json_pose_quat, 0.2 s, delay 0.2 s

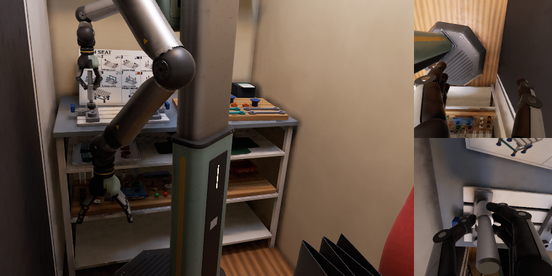R 626 -181 930, 0 -3 -100, -49 -87 2, 26, tips 0 -20 144, 23 15 145, 0 23 147, -23 15 145. L 75 251 671, 0 2 -100, 66 75 1, 126, tips 0 76 145, 23 -74 147, 0 -74 147, -23 -74 147. Base. Camera -645 889 1301, 47 -81 -35, -85 -52 6
{"right": {"position": [0.626, -0.181, 0.930], "rotation": [0.012, 0.967, -0.254, 0.002], "gripper": 0.026, "thumb": [0.000, -0.020, 0.144], "index": [0.023, 0.015, 0.145], "middle": [0.000, 0.023, 0.147], "ring": [-0.023, 0.015, 0.145]}, "left": {"position": [0.075, 0.251, 0.671], "rotation": [0.006, -0.355, -0.935, -0.010], "gripper": 0.126, "thumb": [0.000, 0.076, 0.145], "index": [0.023, -0.074, 0.147], "middle": [0.000, -0.074, 0.147], "ring": [-0.023, -0.074, 0.147]}, "base": [0.000, 0.000, 0.000]}

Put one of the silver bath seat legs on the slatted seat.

{"right": {"position": [0.626, -0.180, 0.920], "rotation": [0.014, 0.967, -0.254, 0.005], "gripper": 0.012, "thumb": [0.000, -0.013, 0.142], "index": [0.023, 0.016, 0.145], "middle": [0.000, 0.011, 0.144]}}
